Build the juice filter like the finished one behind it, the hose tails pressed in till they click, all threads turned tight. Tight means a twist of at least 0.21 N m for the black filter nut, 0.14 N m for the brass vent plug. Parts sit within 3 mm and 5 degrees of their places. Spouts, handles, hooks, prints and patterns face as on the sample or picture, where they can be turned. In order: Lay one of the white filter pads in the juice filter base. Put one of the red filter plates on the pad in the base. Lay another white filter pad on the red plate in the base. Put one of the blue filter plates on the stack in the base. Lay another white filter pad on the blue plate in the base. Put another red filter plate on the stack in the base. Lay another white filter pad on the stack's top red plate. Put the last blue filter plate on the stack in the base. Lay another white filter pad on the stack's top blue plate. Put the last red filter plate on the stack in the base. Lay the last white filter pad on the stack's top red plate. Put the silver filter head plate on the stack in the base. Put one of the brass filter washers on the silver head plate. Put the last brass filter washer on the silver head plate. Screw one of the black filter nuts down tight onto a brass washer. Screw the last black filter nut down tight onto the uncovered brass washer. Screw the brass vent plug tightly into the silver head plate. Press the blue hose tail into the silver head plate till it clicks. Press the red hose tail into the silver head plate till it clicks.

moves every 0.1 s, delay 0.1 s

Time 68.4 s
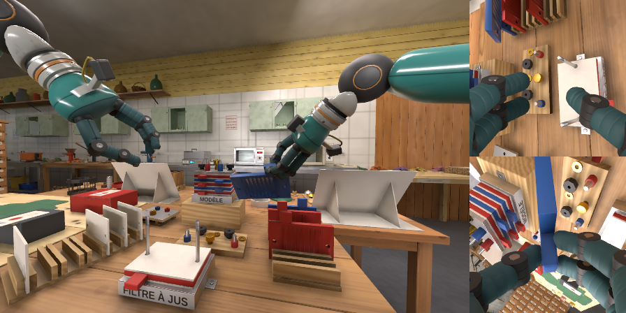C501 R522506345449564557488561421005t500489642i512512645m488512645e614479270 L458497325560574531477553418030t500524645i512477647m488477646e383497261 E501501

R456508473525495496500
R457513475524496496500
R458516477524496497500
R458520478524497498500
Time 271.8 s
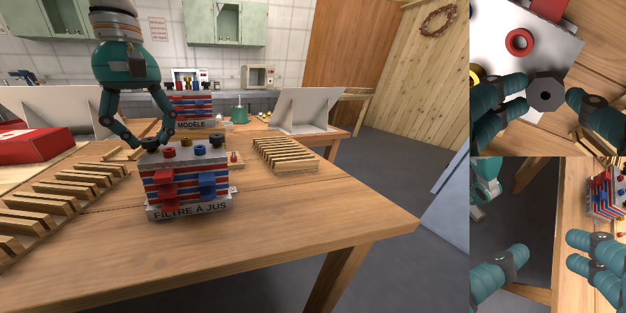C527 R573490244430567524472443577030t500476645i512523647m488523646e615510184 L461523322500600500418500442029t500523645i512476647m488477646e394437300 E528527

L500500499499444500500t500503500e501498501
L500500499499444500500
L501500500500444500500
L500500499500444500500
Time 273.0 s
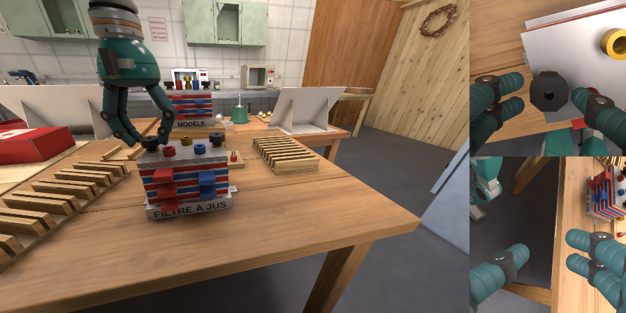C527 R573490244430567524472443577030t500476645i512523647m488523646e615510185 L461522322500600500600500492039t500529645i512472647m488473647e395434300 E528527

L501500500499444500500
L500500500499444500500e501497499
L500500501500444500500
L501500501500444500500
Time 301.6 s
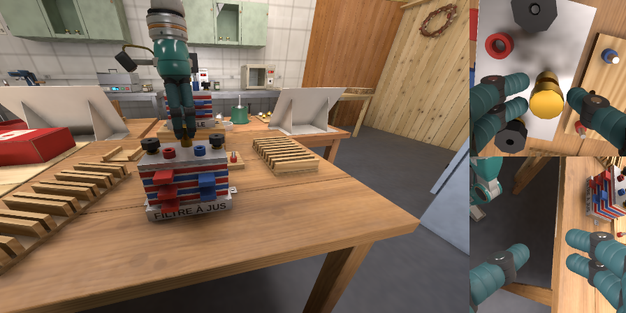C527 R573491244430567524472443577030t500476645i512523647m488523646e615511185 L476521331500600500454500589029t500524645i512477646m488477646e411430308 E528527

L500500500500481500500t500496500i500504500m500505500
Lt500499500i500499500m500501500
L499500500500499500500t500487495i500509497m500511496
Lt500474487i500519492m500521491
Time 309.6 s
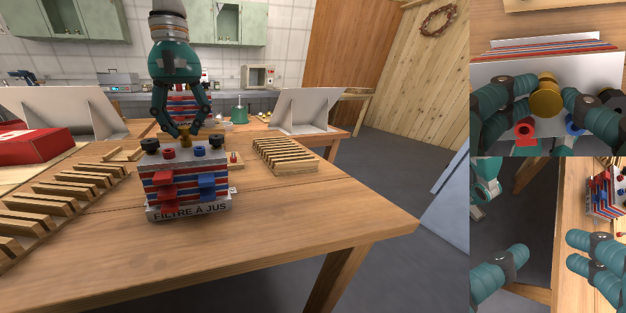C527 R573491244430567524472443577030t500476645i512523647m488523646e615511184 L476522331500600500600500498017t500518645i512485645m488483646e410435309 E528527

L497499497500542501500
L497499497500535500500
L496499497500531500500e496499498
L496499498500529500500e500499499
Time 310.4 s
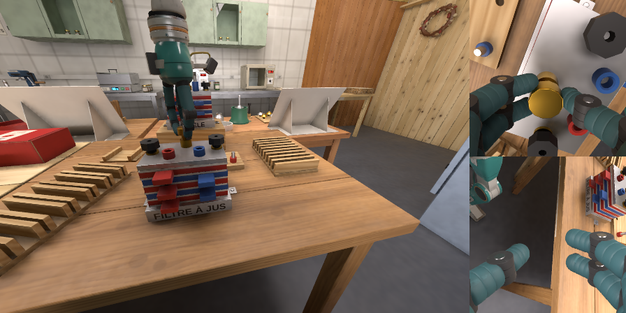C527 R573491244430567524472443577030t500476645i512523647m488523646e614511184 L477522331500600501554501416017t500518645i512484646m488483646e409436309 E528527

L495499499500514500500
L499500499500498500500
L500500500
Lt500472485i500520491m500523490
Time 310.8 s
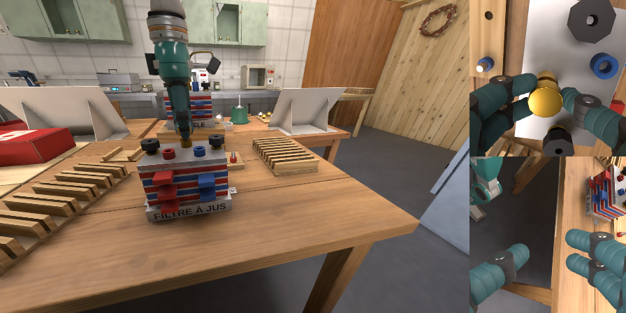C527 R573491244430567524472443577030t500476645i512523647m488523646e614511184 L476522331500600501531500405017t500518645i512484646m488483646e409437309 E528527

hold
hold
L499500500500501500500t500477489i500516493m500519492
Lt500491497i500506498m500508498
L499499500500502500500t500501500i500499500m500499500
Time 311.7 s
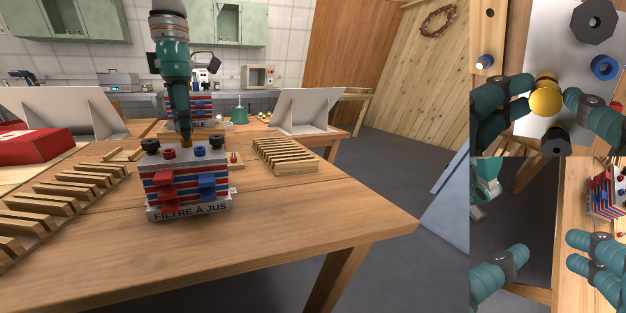C527 R573491244430567524472443577030t500476645i512523647m488523646e615511184 L477521331500600500534500406024t500521645i512481646m488480647e409437309 E528527

L500488500t500501500i500498500
L500488500t500501500i500498500m500499500
L500487500i500499500m500501500
L498487503500496500500m500501500
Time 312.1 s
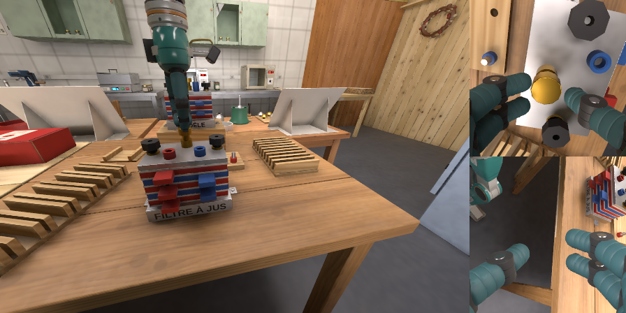C527 R573491244430567524472443577030t500476645i512523647m488523646e615511184 L476517331500600500534500406027t500523645i512478646m488478647e408436308 E528527

L494487509500490500500
L487489520500483500500
L482494531499477500500m500499500
L480510535499473500500e498505501
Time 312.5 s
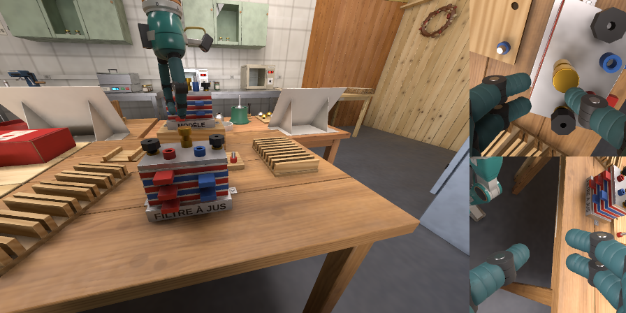C527 R573491244430567524472443577030t500476645i512523647m488523646e615511185 L473511337500600500551500414027t500523645i512478646m488479647e406435307 E528527

L480528533500471500500e502508504
L485540525500471500500e505512507
L490546517500472500500e507515509
L494547510501473500500
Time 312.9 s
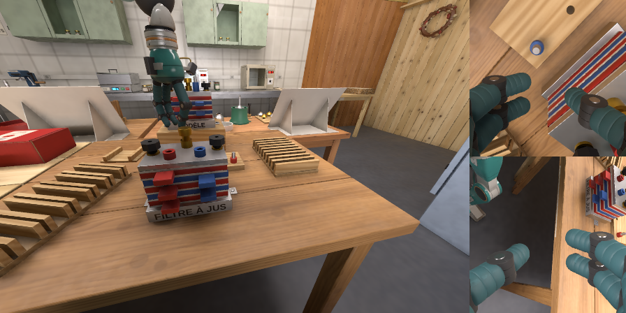C527 R573491244430567524472443577030t500476645i512523647m488523646e615511184 L465525349500600499582499443027t500523645i512478646m488478647e407438309 E528527

L497543506501475500500
L499531503501480500500
L500522501500486500500
L500511500500493500500
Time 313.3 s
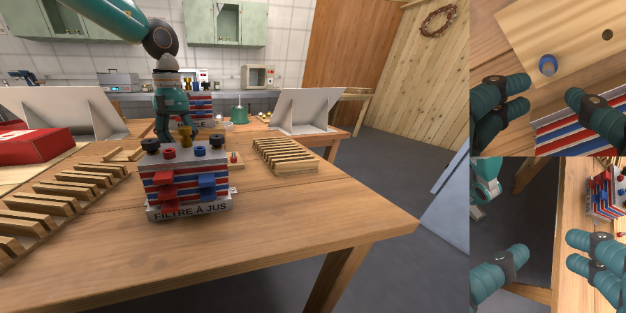C527 R573491244430567524472443577030t500476645i512523647m488523646e615511184 L464541351500600500596500473027t500523645i512478646m488478647e410445312 E528527

L500504500
hold
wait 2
L501505502
L503512503
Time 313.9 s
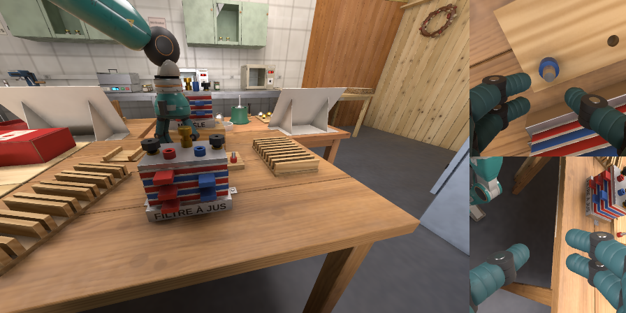C527 R573491244430567524472443577030t500476645i512523647m488523646e615511185 L464543352500600500597500476027t500523645i512478646m488478647e411446313 E528527

L503518504
L503520504
L502519502
L501516501501500499500
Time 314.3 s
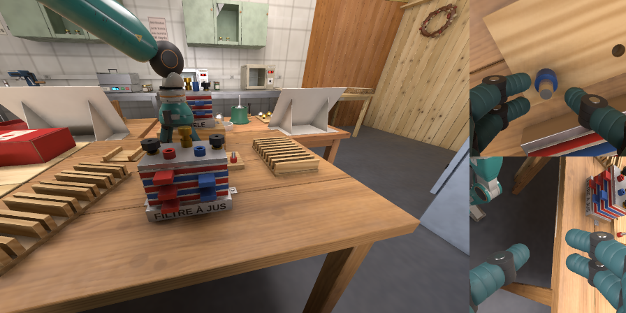C527 R573491244430567524472443577030t500476645i512523647m488523646e615511184 L465549353500600499597500476027t500523645i512478646m488478647e414450315 E528527

L500509500
hold
L500500500
Lt500497501i500503501m500504500
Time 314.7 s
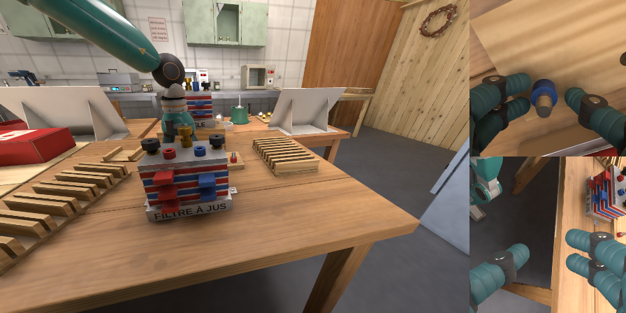C527 R573491244430567524472443577030t500476645i512523647m488523646e615511185 L465554353501600500597499476028t500523645i512478646m488478647e415452316 E528527

Lt500491501i500509501m500505500
Lt500496500i500504500m500505500
Lt500494500i500506500m500505500
Lm500505500
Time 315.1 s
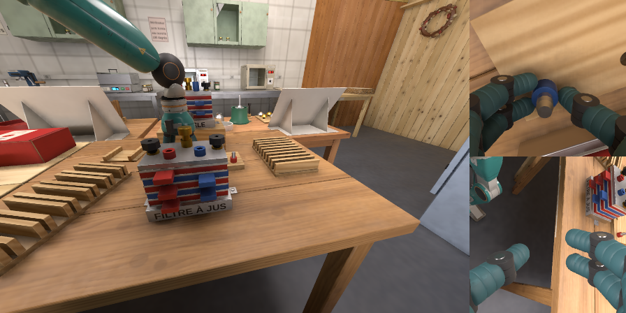C527 R573491244430567524472443577030t500476645i512523647m488523646e615511185 L465554353501600500597500476017t500517646i512483647m488482647e415452316 E528527

Lt500494498i500504499m500504499
Lt500483492i500513494m500512495
Lt500474486i500520490m500519491
Lt500479489i500517492m500516493
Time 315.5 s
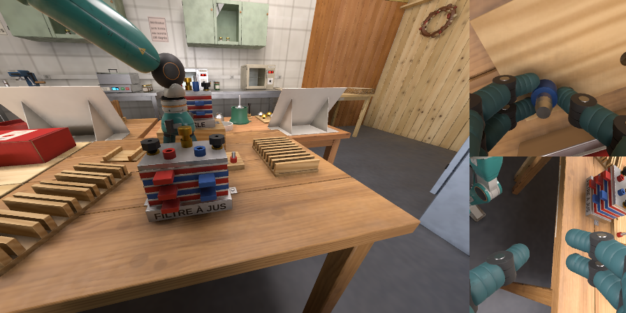C527 R573491244430567524472443577030t500476645i512523647m488523646e615511185 L465554353501600500597500476011t500514645i512486646m488485646e415452316 E528527

Lt500479490i500517493
Li500518493m500516494
Lt500478489m500517493
hold
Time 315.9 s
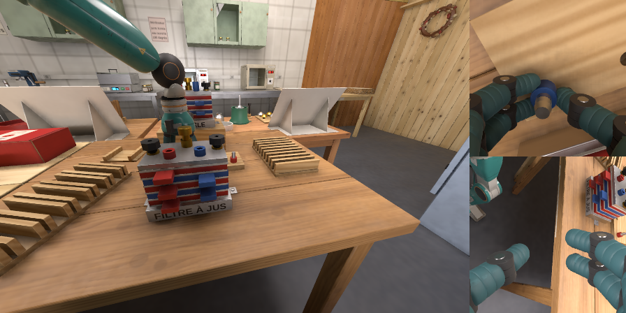C527 R573491244430567524472443577030t500476645i512523647m488523646e615511185 L465554353501600500597499476011t500514645i512486646m488485646e415452316 E528527

L500499500
L500492500t500480490m500516493e501493499
L500484500
L500477500500499500500
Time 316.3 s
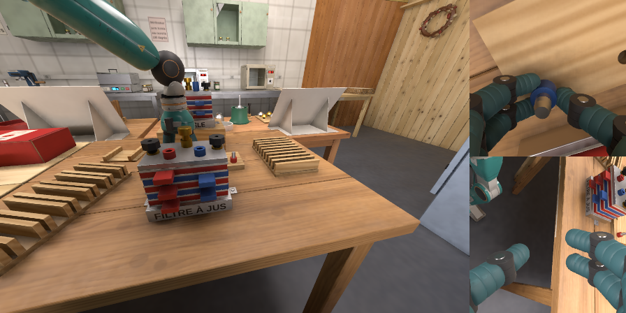C527 R573491244430567524472443577030t500476645i512523647m488523646e615511184 L465551353501600500597499476011t500514645i512486646m488485646e415451315 E528527

L500473498499498500500
L501463498500496500500
L501455497500495500500
L503451494500495500500
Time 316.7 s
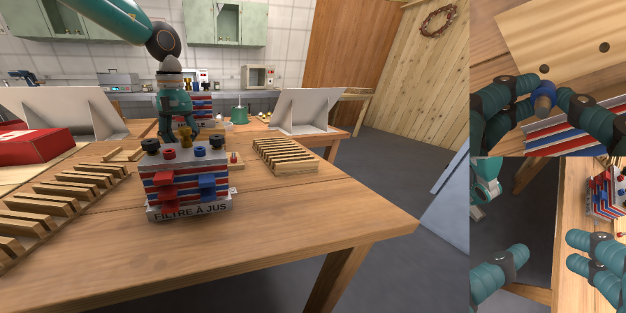C527 R573491244430567524472443577030t500476645i512523647m488523646e615511184 L465540353501600500598499479011t500514645i512486646m488485646e412445313 E528527

L505450490499495501500
L508451485499495501500e494477489
L511455479499495500500
L516464470500495500500
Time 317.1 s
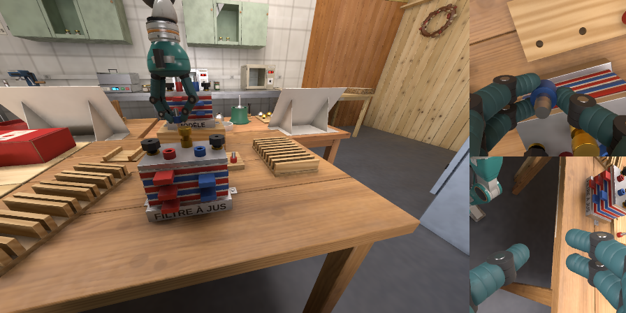C527 R573491244430567524472443577030t500476645i512523647m488523646e615511184 L468516348500600500599500488011t500514645i512486646m488485646e408436308 E528527

L521474463500495500500
L524490458499494500500
L525504457499494500500
L523515460499495500500
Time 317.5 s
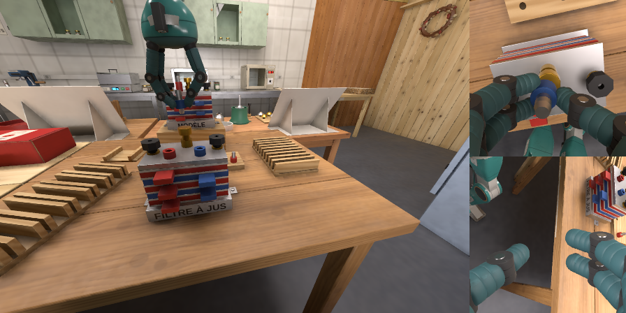C526 R573491244430567524472443577030t500476645i512523647m488523646e615511185 L477508332500600500600500496011t500514645i512486646m488485646e408431306 E528527

L519521466500495500500e516497506
L513520477500496500500
L508515487500497500500
L503510495
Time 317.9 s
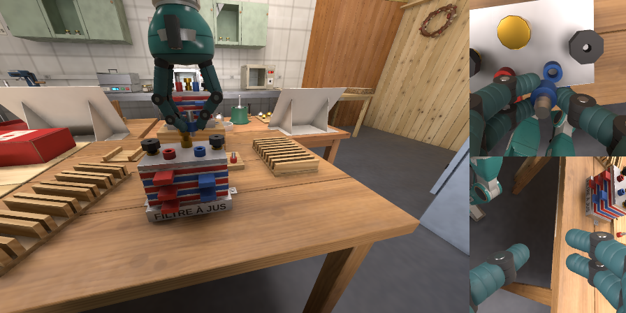C527 R573491244430567524472443577030t500476645i512523647m488523646e615511185 L485516319500600501600500502011t500514645i512486646m488485646e414430308 E528527

hold
L500500500
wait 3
L500501501
L501502502500500501500
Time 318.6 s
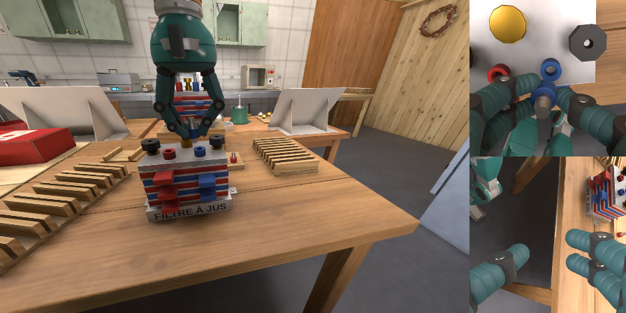C527 R573491244430567524472443577030t500476645i512523647m488523646e615511185 L485517318500600500600500503011t500514645i512486646m488485646e415430309 E528527

L502503503
L503504503500500502500
L503504504
L502504504501500502500
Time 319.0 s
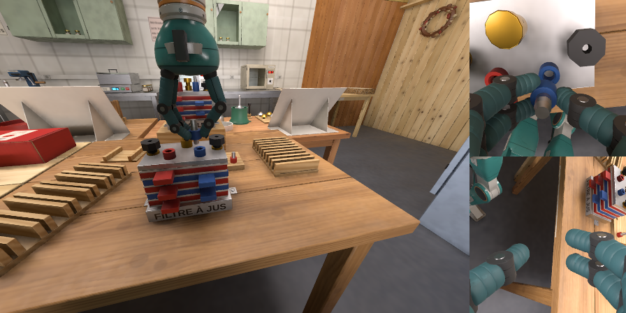C527 R573491244430567524472443577030t500476645i512523647m488523646e615511185 L486519319499600500600501503011t500514645i512486646m488485646e417431310 E528527

L501504503t500481491i500518492m500516494
L501505501
L501505501
L500505501
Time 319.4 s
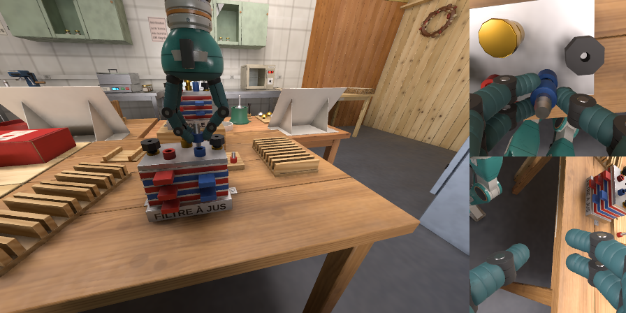C527 R573491244430567524472443577030t500476645i512523647m488523646e615511185 L486521320497600501600503503011t500514645i512486646m488485646e419432311 E528527

L500505500
L500506500
L500505500
hold
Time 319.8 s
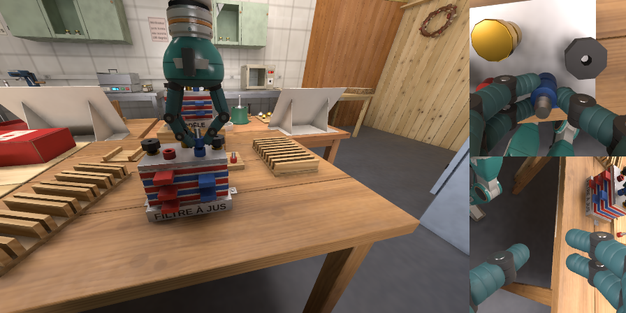C527 R573491244430567524472443577030t500476645i512523647m488523646e615511185 L486523321497600501600503503011t500514645i512486646m488486646e420433312 E528527

Lt500482492i500517493m500515494
hold
hold
hold
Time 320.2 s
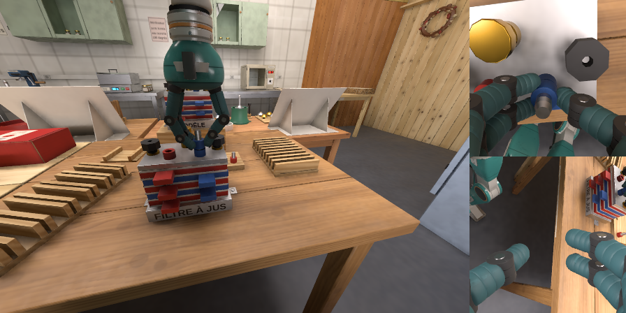C527 R573491244430567524472443577030t500476645i512523647m488523646e615511185 L486523320497600501600503503011t500514645i512486646m488486646e420433312 E528527

L500502500
L500504500
L500505500
L500507500
L500508500
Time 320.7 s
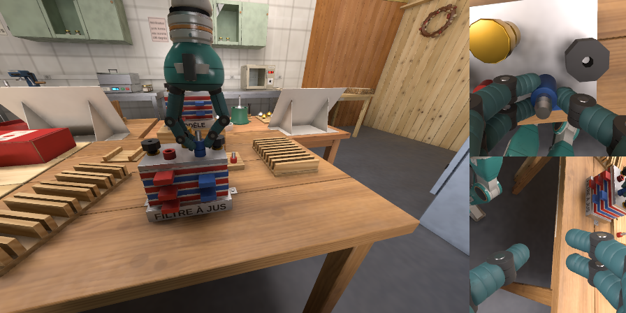C526 R573491244430567524472443577030t500476645i512523647m488523646e615511185 L487524321497600501600503503011t500514645i512486646m488486646e420433312 E528527

L500510501
L499511501t500481491i500516494
L499511500
L499511501t500479490i500517493m500516494
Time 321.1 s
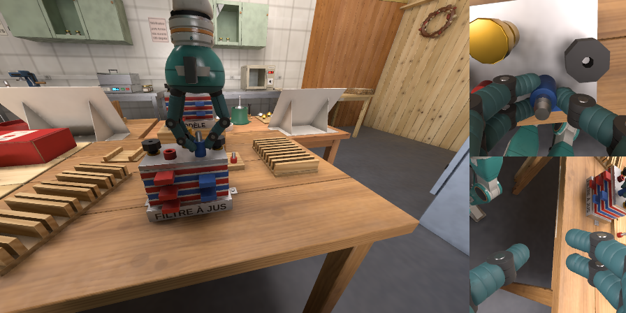C526 R573491244430567524472443577030t500476645i512523647m488523646e614511185 L487525321497600502600503503010t500513644i512486646m488485646e421433313 E528527

Lt500478489i500518492m500517493
Li500519492m500518493
L499510501t500476487i500520491m500519492
L499509501t500474486i500522491m500521491
L499507501t500474485i500523490m500522491
L499505501t500473485i500524490
L499502501
L499500501m500522490
L499498501
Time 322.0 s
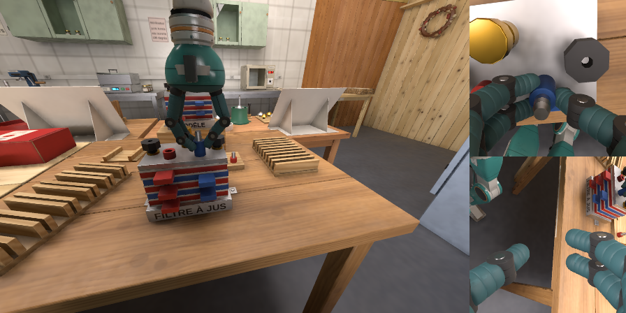C526 R573491244430567524472443577030t500476645i512523647m488523646e615511185 L487524321497600501600503503010t500513644i512486646m488485646e421433312 E528527

L499497501
Lt500474485i500522490m500521491
Lt500475486i500521491m500519492
Lt500476487i500520491
Li500519492m500518493
Re497504504 L500500500t500477488
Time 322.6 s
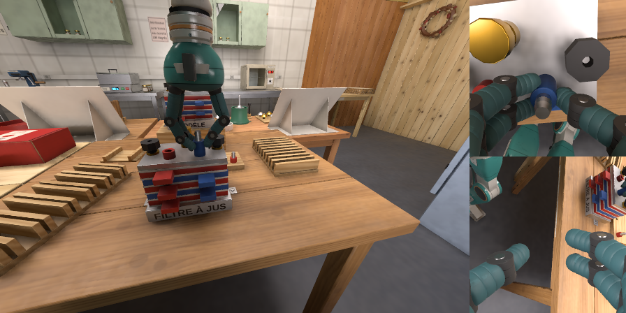C527 R573491244430567524472443577030t500476645i512523647m488523646e615511185 L487524320497600501600503503010t500513644i512486646m488486646e420433312 E528527

hold
hold
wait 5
L500499500t500483492i500514494m500513495
L500498501500501500500t500495498i500504499m500504499
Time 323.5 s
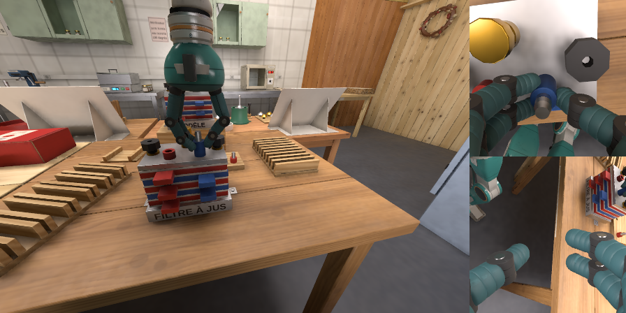C527 R573491244430567524472443577030t500476645i512523647m488523646e614512186 L487524320497600501600503503010t500513645i512486646m488486646e420433312 E528527

L500498501500502500500t500501500i500499500m500499500
L500498501t500502500i500498500m500498500
L500496500500501500500t500503500i500497500m500497500
L500494500t500504500i500495500m500496500
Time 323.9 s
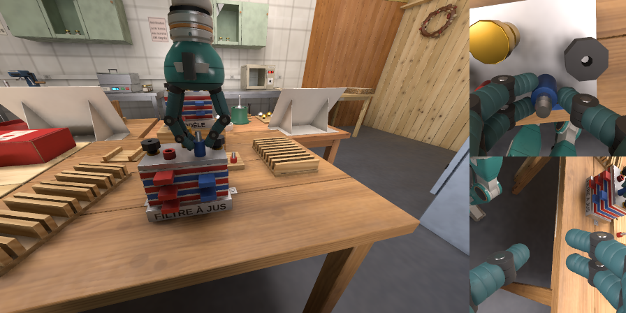C527 R573491244430567524472443577030t500476645i512523647m488523646e614512186 L487523321497600501600503501016t500516645i512484647m488483647e420433312 E528527

L500489500t500504500m500496500
L500485500t500504500
L500484499m500499500
L500485500500499500500t500502500i500498500m500499500
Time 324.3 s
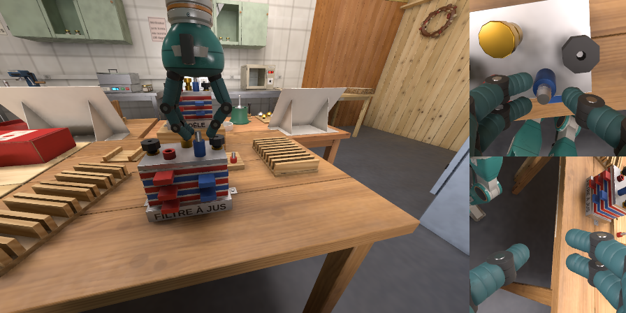C527 R573491244430567524472443577030t500476645i512523647m488523646e614512186 L487519321497600501600503501024t500521645i512480647m488479647e419432311 E528527

L502488505500495500500
L504492513500489500500
L508497524500482500500
L512501534500475500500e518501506
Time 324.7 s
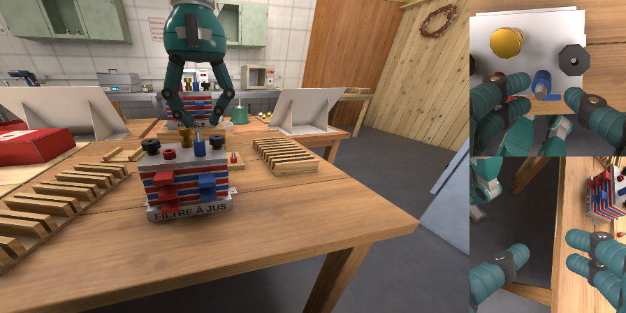C527 R573491244430567524472443577030t500476645i512523647m488523646e614512186 L488513324497600501599503512027t500522645i512478647m488478647e419430310 E528527

L515507541500471499500e524504508
L516512545500469499500
L515518544500469499500
L514524542501469499500
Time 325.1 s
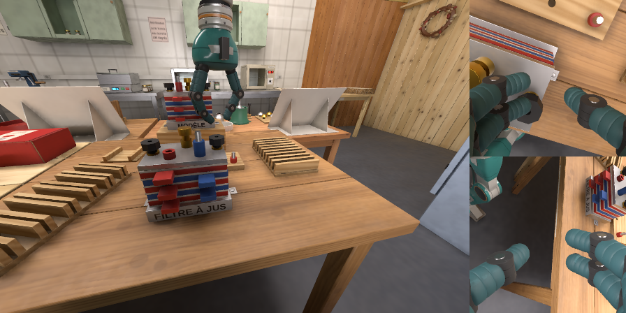C527 R573491244430567524472443577030t500476645i512523647m488523646e614512186 L494517342497600499585503553027t500522645i512478647m488478647e428432314 E528527

L513529539501469499500
L511534533501470499500
L508538524501471499500
L506537516502472499500
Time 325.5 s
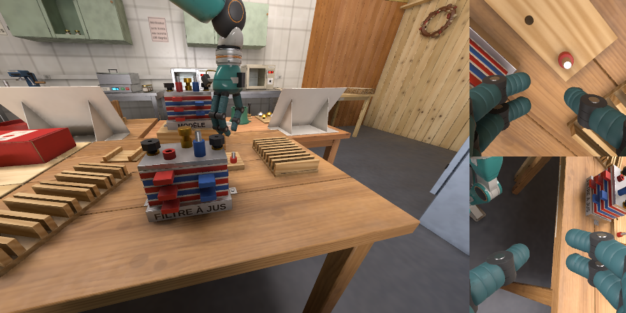C527 R573491244430567524472443577030t500476645i512523647m488523646e614512186 L499531357498600499553502585027t500522645i512478647m488478647e440442318 E528527

L503529509501479499500
L501519504501486499500
L500509502501492499500
hold
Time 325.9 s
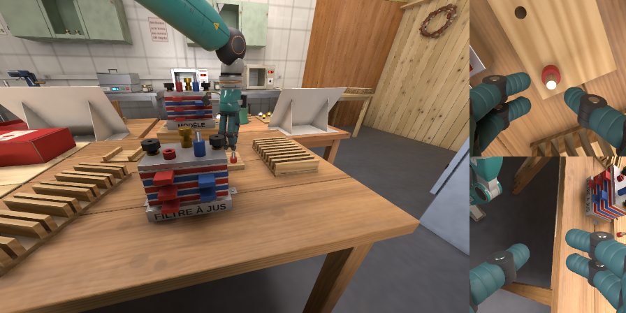C527 R573491244430567524472443577030t500476645i512523647m488523646e614512186 L500542360500600500528500596027t500522645i512478647m488478647e446450320 E528527

L500501500
hold
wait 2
L501506501
L502513503
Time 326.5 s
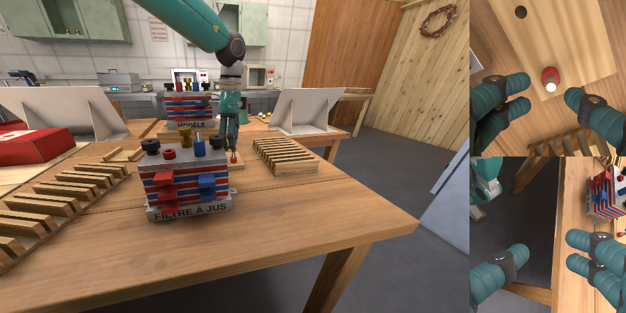C527 R573491244430567524472443577030t500476645i512523647m488523646e614512186 L500542360500600500526500596027t500522645i512478647m488478647e445450320 E528527

L502519503
L502521503
L502520501
L501516501
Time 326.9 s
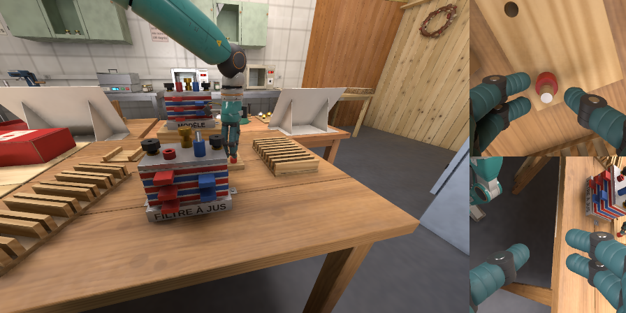C527 R573491244430567524472443577030t500476645i512523647m488523646e614512186 L501549361500600500527500596027t500522645i512478647m488478647e448455320 E528527

L500509500
L499503500500500501500
hold
Lt500496501i500505500m500505500
